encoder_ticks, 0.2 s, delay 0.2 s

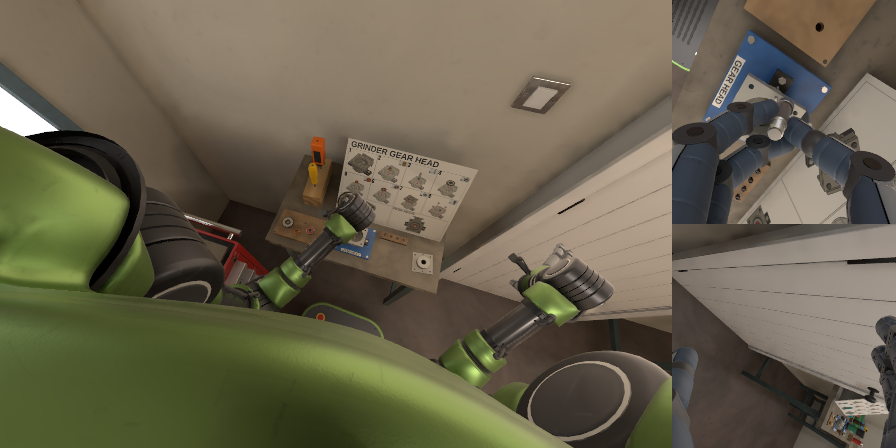R joints 31 -10 130 0 -110 0, 436 -432 242, 66 -39 -64, 55 -33 77, 126, tips 0 -75 146, 12 74 147, -12 74 147. L joints -27 -7 111 -34 -80 -124, 439 107 121, 1 0 -100, 86 50 1, 0, tips 0 7 143, 12 -12 148, -12 2 142. Torso joints 755. Base. Head 20 66. Camera 88 20 918, 38 14 -91, 34 -94 0
2397,1933,3529,2046,797,2048,126,0,-75,146,12,74,147,-12,74,147,1740,1963,3311,1665,1133,638,0,0,7,143,12,-12,148,-12,2,142,755,0,0,2048,2276,2798

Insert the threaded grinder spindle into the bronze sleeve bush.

2398,1933,3529,2047,797,2048,126,0,-75,146,12,74,147,-12,74,147,1679,1990,3268,1666,1140,649,0,0,-12,133,12,15,134,-12,12,137,755,0,0,2048,2276,2798
